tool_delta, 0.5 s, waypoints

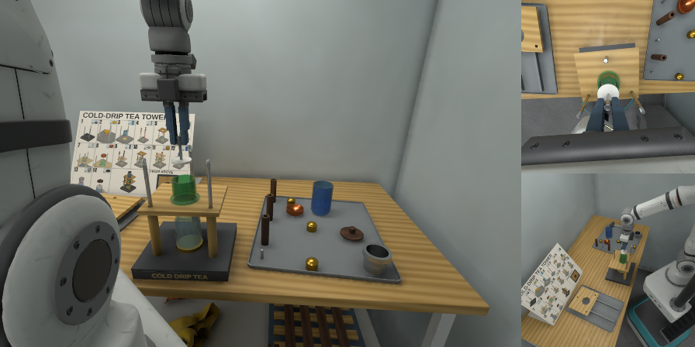R -160 129 517, -1 100 1, 100 1 -2, 11. Base. Camera 414, 1 37 93, 100 -2 0

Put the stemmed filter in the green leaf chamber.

R500500543500500500489 B500500500
